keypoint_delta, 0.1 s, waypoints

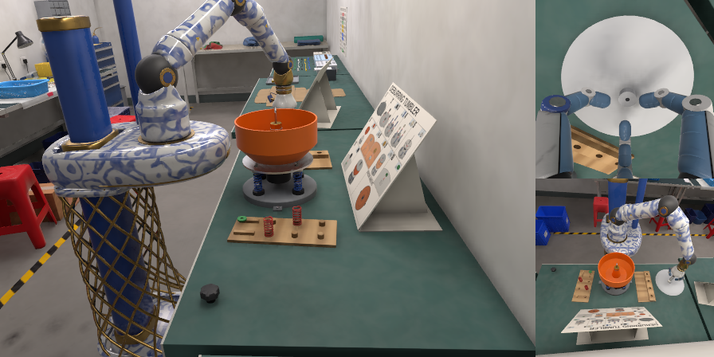R 43 458 1478, 0 100 0, 100 0 10, 44, tips 0 -30 133, 26 15 132, -26 15 133. Base. Camera 506, -2 40 91, 100 6 0

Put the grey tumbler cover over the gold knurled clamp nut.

R502509501496501498505501499t500500500i500500500m501501500 B500500500
